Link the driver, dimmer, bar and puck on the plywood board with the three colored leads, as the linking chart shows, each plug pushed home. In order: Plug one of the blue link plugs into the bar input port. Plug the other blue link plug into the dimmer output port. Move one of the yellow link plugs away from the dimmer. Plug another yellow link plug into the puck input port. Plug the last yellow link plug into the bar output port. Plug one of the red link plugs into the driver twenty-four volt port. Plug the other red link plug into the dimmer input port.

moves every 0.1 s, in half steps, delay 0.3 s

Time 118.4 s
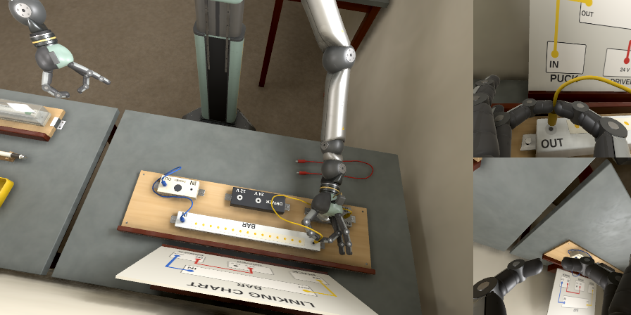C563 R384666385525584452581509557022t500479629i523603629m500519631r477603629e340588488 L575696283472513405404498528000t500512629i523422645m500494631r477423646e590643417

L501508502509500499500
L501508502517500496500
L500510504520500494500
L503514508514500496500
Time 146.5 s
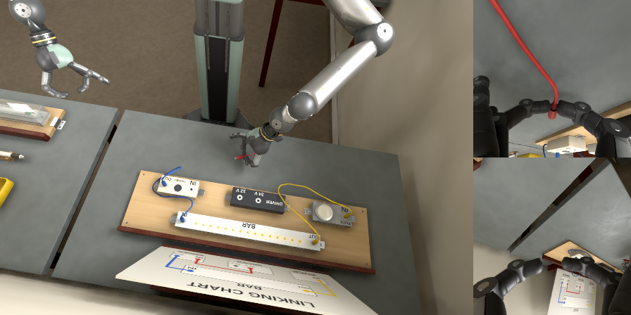C563 R384666385525584452581509557022t500479629i523603629m500519631r477603629e340588488 L520710360460591493530506405006t500515629i523412641m500491631r477418643e603618409

L503458498503490505500t500488493i500503501m500518489
L506452494507480510500
L510454489514462517500i500499499m500518488e522480516
L512460485521446525500
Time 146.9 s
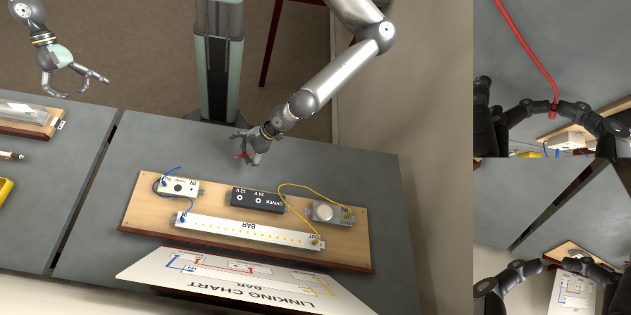C563 R384666385525584452581509557022t500479629i523603629m500519631r477603629e340588488 L520706359459591493531507405006t500515629i523413641m500491631r477422645e605615410

L511466484526438533500t500487491m500520486
L511472484530436535500t500485489m500523483
L513476480535434537500t500483488m500525480
L511478476538436537500t500483487i500495497m500526479
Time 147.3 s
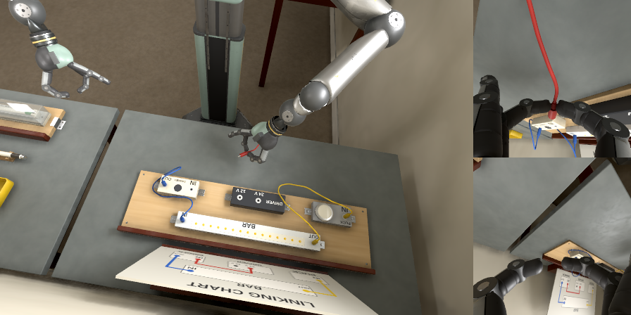C563 R384666385525584452581509557022t500479629i523603629m500519631r477603629e340588488 L522695356446584487561528426005t500514630i523417644m500491632r477422645e611612415

L512482474538440537500t500481487i500494496m500527479r500499500
L512484474541440538500i500494496r500497499
L510486472544442538500m500524481
L512488471547444539500i500496497m500525481r500498499
